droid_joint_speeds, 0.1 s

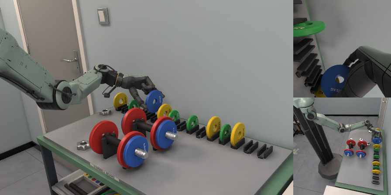R joints -63 39 54 -66 -74 20, 587 501 114, 54 -61 -58, 80 58 14, 66, tips 22 -2 149, 20 112 151, 8 54 76, -14 52 67. Torso joints 668. Base. Camera 387 -696 554, 13 93 -33, 98 -17 -8

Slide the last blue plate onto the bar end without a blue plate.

[-0.25, -0.36, 0.83, 0.04, -0.43, -0.33, 0.56, 0.000, 0.000, 0.000, 0.000, 0.000, 0.000, 0.000, 0.000, 0.000, 0.000, 0.000, 0.000, 0.000, 0.000, 0.000, 0.00]
